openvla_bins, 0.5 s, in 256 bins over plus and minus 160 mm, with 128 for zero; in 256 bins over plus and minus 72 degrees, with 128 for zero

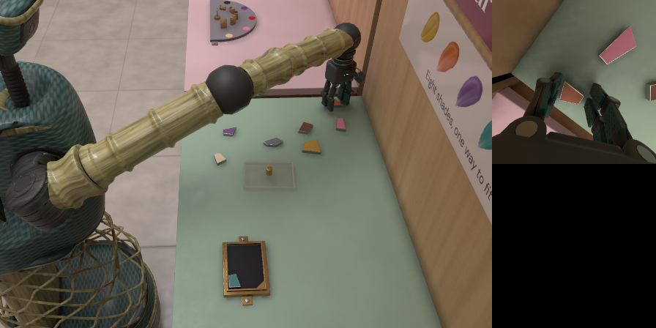R 292 -207 1661, 0 71 71, -87 35 -36, 52. Base. Camera 1052, 1 -71 -71

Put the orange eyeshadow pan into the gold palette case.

128 130 130 128 128 128 83 128 128 128
